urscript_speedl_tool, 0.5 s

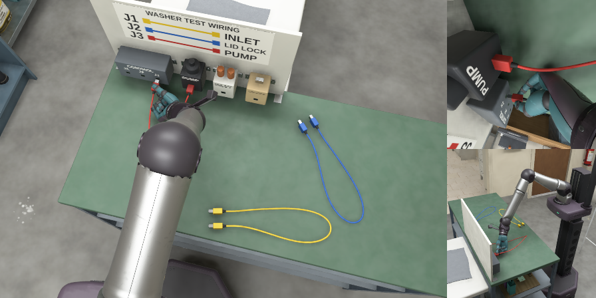R -203 940 547, -64 4 76, 2 100 -4, 3, tips 13 34 124, 16 58 126, 7 45 62, -10 44 56, -22 42 51. Base. Camera 987, 0 94 35, 100 0 0

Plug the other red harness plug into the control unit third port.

speedl(in_tool([0.013, -0.005, 0.010, 0.00, 0.00, 0.00]), a=5)
rq_move(255)
set_thumb([0.000, 0.000, 0.000])
set_index([0.000, 0.000, 0.000])
set_middle([0.000, 0.000, 0.000])
set_ring([0.000, 0.000, 0.000])
set_little([0.000, 0.000, 0.000])
set_base([0.000, 0.000, 0.000])
